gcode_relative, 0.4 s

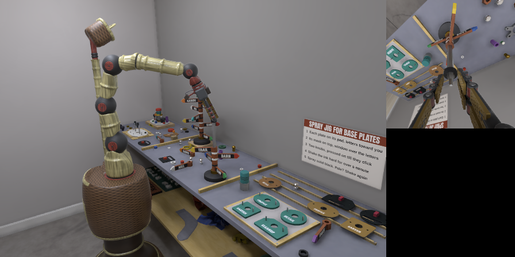R 556 -204 362, 40 -11 -91, 28 96 0, 32. Base. Camera 23 -1661 761, 26 92 -28, 96 -29 -5

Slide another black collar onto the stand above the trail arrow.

G91 G1 X-0.2 Y-0.1 Z-79.7 A0.0 B0.0 C0.0 S26.4
